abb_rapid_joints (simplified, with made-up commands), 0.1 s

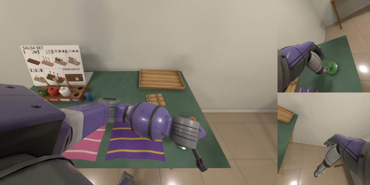R joints 79 90 -41 106 -96 71 -163, 458 -440 313, 0 0 -100, 100 0 0, 96, tips 15 -12 123, 21 106 124, 4 106 125, -13 107 122. L joints 63 15 -76 121 19 -87 50, 352 -103 79, 0 0 -100, -80 60 0, 34, tips 15 -22 124, 24 -71 125, 7 -71 125, -10 -40 66. Torso joints 469. Base. Head 28 48. Camera 138 37 535, 59 31 -74, 47 -88 0
T_ROB_R: MoveAbsJ [79.2,89.8,-40.9,105.6,-95.8,70.7,-163.3], v10, fine, tool0;
T_ROB_R: g_MoveTo 96.0;
T_ROB_R: Set_thumb [15.0,-12.0,123.1];
T_ROB_R: Set_index [21.1,105.6,124.2];
T_ROB_R: Set_middle [4.0,106.3,125.3];
T_ROB_R: Set_ring [-12.5,106.7,121.6];
T_ROB_L: MoveAbsJ [63.5,15.4,-75.7,121.0,18.5,-87.3,49.8], v10, fine, tool0;
T_ROB_L: g_MoveTo 33.9;
T_ROB_L: Set_thumb [15.2,-22.4,124.5];
T_ROB_L: Set_index [24.2,-71.0,125.1];
T_ROB_L: Set_middle [6.8,-71.5,125.3];
T_ROB_L: Set_ring [-9.8,-40.2,65.6];
Set_torso [468.8];
Set_base [0.0,0.0,0.0];
Set_head [28.1,48.1];

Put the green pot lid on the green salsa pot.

T_ROB_L: MoveAbsJ [62.9,15.6,-76.0,120.5,17.9,-86.4,49.8], v30, fine, tool0;
T_ROB_L: g_MoveTo 34.0;
T_ROB_L: Set_thumb [15.2,-21.6,124.4];
T_ROB_L: Set_ring [-9.9,-40.8,64.8];
Set_base [0.0,-0.1,0.0];
